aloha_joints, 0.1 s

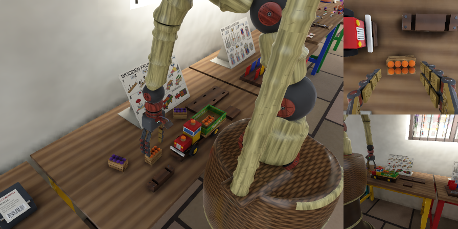R joints -24 24 45 100 1 10 3, 435 179 85, 1 0 -100, -34 94 0, 86. Torso joints 387. Base. Camera -237 570 871, 64 -46 -62, -55 -83 4
[-0.414, 0.420, 0.787, 1.741, 0.012, 0.179, 0.058, 0.65, 0.387, 0.000, 0.000, 0.000]

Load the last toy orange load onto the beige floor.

[-0.418, 0.447, 0.797, 1.723, 0.013, 0.161, 0.062, 0.65, 0.387, 0.000, 0.000, 0.000]
